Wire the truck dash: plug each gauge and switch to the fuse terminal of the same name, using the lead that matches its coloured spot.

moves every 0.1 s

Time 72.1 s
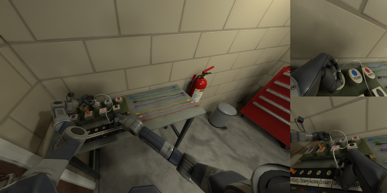C541 R441641342421561491484493598001t518534606i519557608m507545565r490542558l478541552e551629278 L402635390576558528533503406001t517466607i518443608m506456564r490458558l478459553e424601295

hold
hold
R501500499500500499500t499507497i501494497r500500501l501499501 L501500499500500502500t502493496i502507495m500500501
R501501499t500511494i502490494 L501501499499500503500t502488494i502511493r499499500
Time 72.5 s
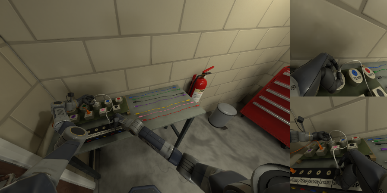C541 R441641342422561491484493598001t518534606i519557608m507545565r490542558l478541553e551629278 L402635390576559528533504406001t518466607i519443608m506456564r490458558l478459553e425601295

R501502499500501499500t500513493i502488493m500500499r500500499l500500499 L502501499499500503500t502486492i503513491m500499500r499499499l500499499
R501503499500501498500t501514492i503487492m500500498r500501498 L502502499499500504500t501487493i502512493m500499499
R501502499500500498500 L501502498499500504500t501486492i503513492m500499498
R501502501501500498500i498489493l500501499 L501502499499500503500r500499499l500500499
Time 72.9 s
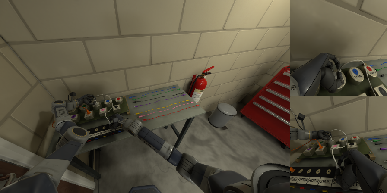C541 R441642342423563492484493598001t518534606i519556608m507545564r490543557l478541552e550629278 L402636390572563527532504406001t519466606i523445607m506455564r490458557l478458552e426602296

R501503501m500500499r500501499 L501502500499500503500
R501503500500500499500 L501503499499500503500
L501503498499500502500
hold
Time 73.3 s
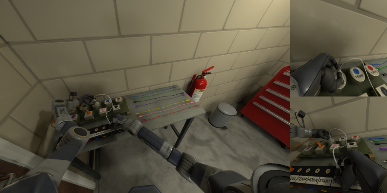C541 R441643342424565492484493598001t519534606i522556608m507545563r490543556l478542551e550629278 L402636390570566527532504406002t519466606i519443608m506455563r490457556l478458551e426602296

hold
hold
hold
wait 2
L501504498
